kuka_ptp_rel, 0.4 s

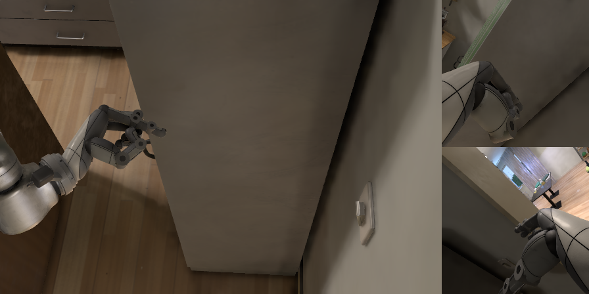R joints 38 84 46 142 -96 94 -43, 371 -267 1448, 70 70 -13, 70 -71 -1, 104, tips 9 -10 133, 25 112 135, 7 113 135, -11 113 131. L joints 75 68 -19 138 -134 101 -38, 547 169 1400, 78 -58 -23, -61 -79 -7, 0, tips 22 -47 87, 19 -51 134, 6 -47 80, -11 -44 72. Torso joints 762. Camera 351 -244 2159, 29 38 -88, 75 -66 -3

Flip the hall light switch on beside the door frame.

R: PTP_REL {A1 0.02, A2 0.08, A3 -0.24, A4 -0.18, A5 -0.12, A6 -0.16, A7 -0.08}
L: PTP_REL {A1 13.41, A2 -9.00, A3 -22.08, A4 -10.98, A5 1.02, A6 0.76, A7 8.73}
L: SET_index({index_x 0.1, index_y -1.4, index_z -0.1})
SET_torso({t1 -1.2})
